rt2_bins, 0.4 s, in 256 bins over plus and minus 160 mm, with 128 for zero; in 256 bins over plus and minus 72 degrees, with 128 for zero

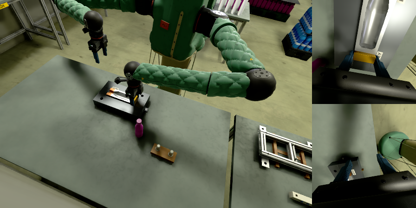R 540 -255 169, 0 1 -100, -99 -15 0, 71. L 632 37 65, 0 2 -100, -99 -14 0, 54. Base. Camera 1098 354 763, -57 -23 -79, -48 87 9

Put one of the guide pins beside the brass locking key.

0 128 128 128 128 128 128 91 128 128 129 128 128 128 96 128 128 128
